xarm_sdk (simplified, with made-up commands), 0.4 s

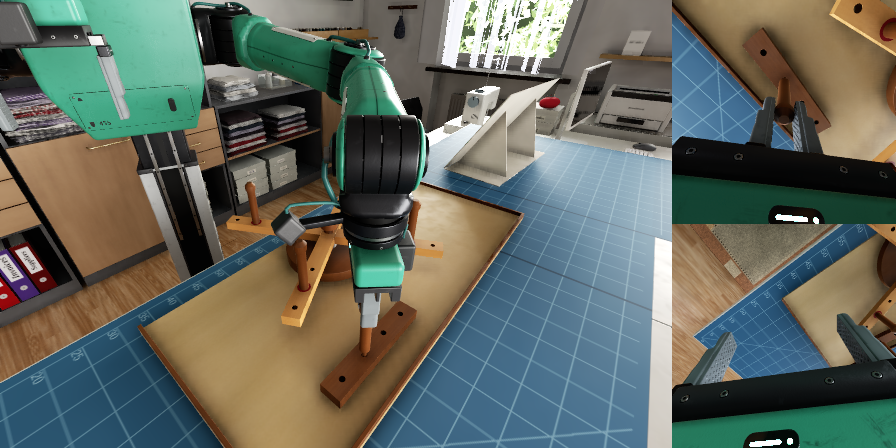R 496 -43 343, 0 0 -100, 0 100 0, 110. L 767 250 127, 0 0 -100, -93 37 0, 20. Base. Camera 1002 101 440, -76 34 -55, 41 91 0
right.set_servo_cartesian([496.4, -42.5, 343.0, 179.9, 0.2, 180.0])
right.set_gripper_position(850)
left.set_servo_cartesian([766.8, 249.8, 127.3, 179.8, 0.2, -112.0])
left.set_gripper_position(151)
base.move(0.0, 0.0, 0.0)

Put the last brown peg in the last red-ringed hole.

right.set_servo_cartesian([496.1, -42.7, 343.2, 179.9, 0.2, 180.0])
left.set_servo_cartesian([736.9, 262.0, 184.3, 179.8, 0.1, -112.0])
left.set_gripper_position(130)
